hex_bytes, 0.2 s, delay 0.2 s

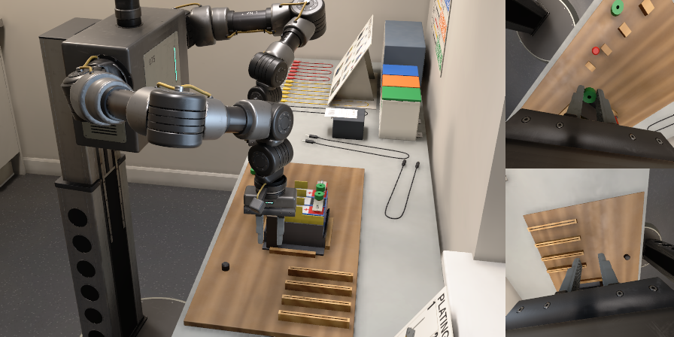R 33 821 1190, 0 100 0, -99 0 12, 31. L 30 870 1639, 0 100 0, 94 0 33, 22. Base. Camera 1009, 0 48 88, 100 1 0

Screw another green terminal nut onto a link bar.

800800800800800800B705B675379B80F7F56A8FF6800800800
